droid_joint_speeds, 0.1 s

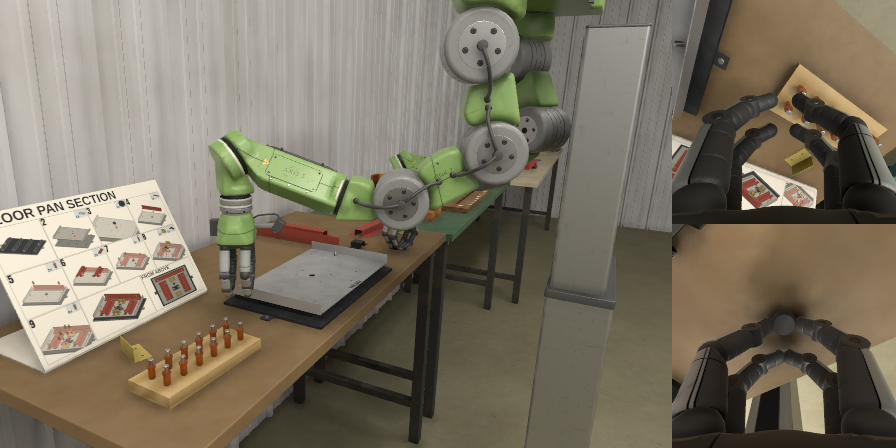R joints 28 -27 65 54 144 111 -125, 400 -367 868, 0 -1 -100, -49 -87 1, 17, tips 18 -16 146, 18 17 146, -18 6 142, -18 -6 142. L joints 20 -13 60 62 54 -140 -27, 464 340 971, 0 0 -100, -50 87 0, 13, tips 19 15 147, 18 -14 147, -18 -15 146, -18 14 147. Torso joints 825. Base. Camera -121 1062 1352, 45 -85 -27, -88 -47 2

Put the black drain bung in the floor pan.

[0.00, 0.00, 0.00, 0.00, 0.00, 0.00, 0.00, 0.98, 0.000, 0.000, 0.000, 0.000, 0.000, 0.000, 0.000, 0.000, 0.000, 0.000, 0.000, 0.000, 0.00, 0.00, 0.00, 0.00, 0.00, 0.00, 0.00, 0.89, 0.000, 0.000, 0.000, 0.000, 0.000, 0.000, 0.000, 0.000, 0.000, 0.000, 0.000, 0.000, 0.000, 0.000, 0.000, 0.00]
